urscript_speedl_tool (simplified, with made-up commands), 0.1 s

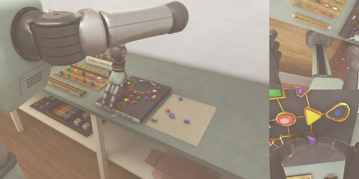R -84 556 829, -3 100 -5, -57 -6 -82, 15, tips 0 -19 129, 23 89 139, 0 13 131, -23 88 139. L -375 94 1039, 0 100 0, 94 0 -33, 126, tips 0 76 145, 23 -74 147, 0 -74 147, -23 -74 147. Base. Camera 589, -1 53 85, 100 1 0

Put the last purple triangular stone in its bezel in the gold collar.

right: speedl(in_tool([0.000, 0.000, 0.000, 0.00, 0.00, 0.00]), a=5)
right: rq_move(224)
right: set_thumb([0.000, -0.010, 0.010])
right: set_index([0.000, 0.000, 0.000])
right: set_middle([0.000, 0.020, 0.000])
right: set_ring([0.000, 0.000, 0.000])
left: speedl(in_tool([0.000, 0.000, 0.000, 0.00, 0.00, 0.00]), a=5)
left: rq_move(0)
left: set_thumb([0.000, 0.000, 0.000])
left: set_index([0.000, 0.000, 0.000])
left: set_middle([0.000, 0.000, 0.000])
left: set_ring([0.000, 0.000, 0.000])
set_base([0.000, 0.000, 0.00])
